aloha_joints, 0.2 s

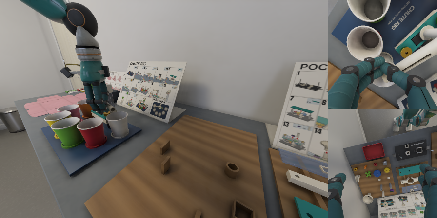R joints 99 103 -55 124 124 -106 -39, 285 -332 370, 0 0 -100, 0 100 0, 126, tips 0 -75 146, 12 74 147, -12 74 147. L joints 38 121 -55 129 -80 55 76, 262 453 124, 1 0 -100, 63 78 1, 0, tips 0 5 145, 12 -4 146, -12 -4 146. Torso joints 481. Base. Head 46 24. Camera 172 66 271, 64 66 -41, 72 -70 0
[0.668, 2.104, -0.967, 2.254, -1.390, 0.959, 1.332, 0.00, 0.000, 0.005, 0.145, 0.012, -0.004, 0.146, -0.012, -0.004, 0.146, 1.726, 1.804, -0.960, 2.171, 2.168, -1.853, -0.679, 1.00, 0.000, -0.075, 0.146, 0.012, 0.074, 0.147, -0.012, 0.074, 0.147, 0.481, 0.000, 0.000, 0.000, 0.800, 0.419]

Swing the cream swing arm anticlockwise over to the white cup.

[0.668, 2.095, -0.960, 2.247, -1.392, 0.968, 1.358, 0.00, 0.000, 0.003, 0.144, 0.012, -0.002, 0.145, -0.012, -0.003, 0.145, 1.726, 1.804, -0.960, 2.171, 2.168, -1.853, -0.679, 1.00, 0.000, -0.075, 0.146, 0.012, 0.074, 0.147, -0.012, 0.074, 0.147, 0.481, 0.000, 0.000, 0.000, 0.800, 0.419]
